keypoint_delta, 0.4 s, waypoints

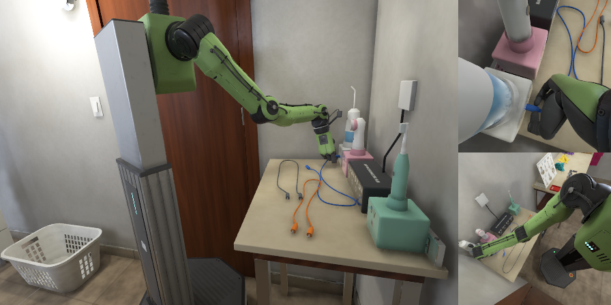R 449 344 978, 51 77 40, -29 59 -76, 6, tips 16 31 106, 18 60 109, 7 45 63, -10 43 55. Base. Camera 373, -2 27 96, 100 9 0

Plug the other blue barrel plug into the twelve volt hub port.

R481487497503493508498503496t501495500i498508499m500499510r500497509 B500500501
